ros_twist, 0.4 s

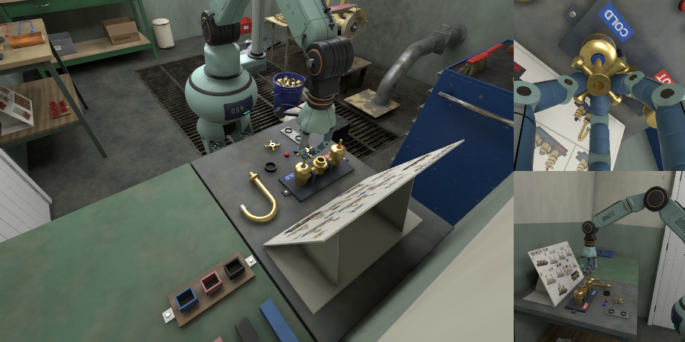R 585 -70 146, 0 0 -100, -26 97 0, 12, tips 0 -20 146, 14 9 146, -4 3 145. Base. Camera 919 -479 600, -57 39 -72, 57 82 0

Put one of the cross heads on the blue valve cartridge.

twist: {linear: {x: -0.001, y: 0.000, z: -0.005}, angular: {x: 0.00, y: 0.00, z: 0.00}}
gripper: {position: 0.000}
thumb: {thumb_x: 0.000, thumb_y: -0.007, thumb_z: 0.003}
index: {index_x: 0.009, index_y: 0.005, index_z: 0.004}
middle: {middle_x: -0.009, middle_y: 0.005, middle_z: 0.005}
cmd_vel: {linear: {x: 0.000, y: 0.000}, angular: {z: 0.000}}
